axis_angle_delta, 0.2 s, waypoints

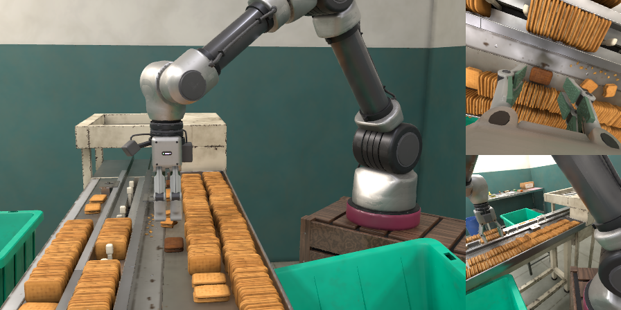R 769 -334 85, 0 -1 -100, -71 -71 1, 70. Camera 1402 318 366, -78 -60 -19, -61 79 0

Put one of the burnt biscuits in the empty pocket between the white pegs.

position: -0.2 0.3 -4.3; rotation: -0.42 -0.61 0.67 0.4
